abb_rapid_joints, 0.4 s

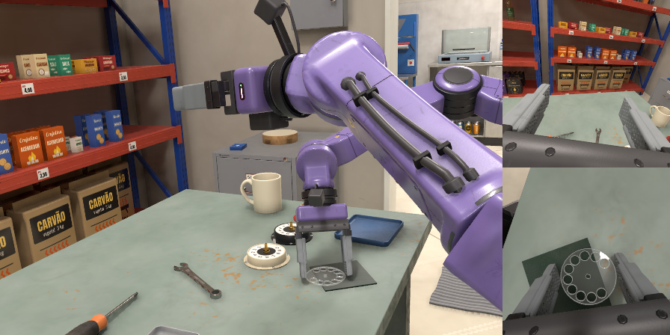R joints 106 9 59 72 121 73 -99, 516 47 20, -22 35 -91, 85 53 0, 74. L joints 151 89 57 127 49 45 29, 550 303 381, 97 -24 -10, -24 -97 -5, 94. Torso joints 637. Camera 169 807 444, 53 -81 -25, -84 -53 -6
T_ROB_R: MoveAbsJ [105.9,8.9,58.8,72.0,120.5,73.4,-99.3], vmax, fine, tool0;
T_ROB_R: g_MoveTo 73.8;
T_ROB_L: MoveAbsJ [150.7,88.5,57.4,126.8,49.4,44.7,29.3], vmax, fine, tool0;
T_ROB_L: g_MoveTo 94.0;
Set_torso [636.8];

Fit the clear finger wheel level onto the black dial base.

T_ROB_R: MoveAbsJ [108.4,11.1,59.0,74.8,121.2,70.8,-91.4], vmax, fine, tool0;
T_ROB_R: g_MoveTo 63.8;
